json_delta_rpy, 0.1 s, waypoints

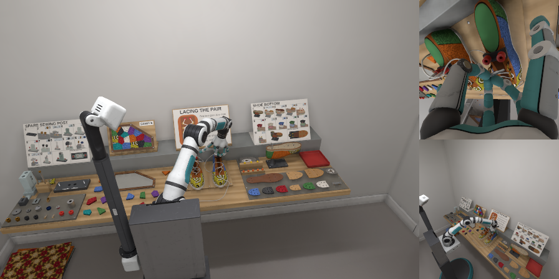R 649 -274 156, 5 25 -97, -96 -24 -11, 1, tips 0 -10 134, 98 -32 140, 7 8 134, -4 2 134, -102 -33 139. Base. Camera -838 -131 1203, 85 -6 -53, -10 -99 -5

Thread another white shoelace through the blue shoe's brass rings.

{"arm": {"position": {"x": -13.8, "y": 0.6, "z": 0.3}, "rotation": {"roll": 2.4, "pitch": -1.1, "yaw": 3.3}, "thumb": {"thumb_x": 0.0, "thumb_y": 3.1, "thumb_z": -2.3}, "index": {"index_x": -0.4, "index_y": 0.0, "index_z": 0.3}, "middle": {"middle_x": -3.0, "middle_y": -2.2, "middle_z": -2.2}, "ring": {"ring_x": 2.9, "ring_y": -1.9, "ring_z": -2.1}, "little": {"little_x": -2.6, "little_y": -1.0, "little_z": -2.1}}, "base": {"forward": -0.1, "left": 0.4, "turn_left": 0.0}}
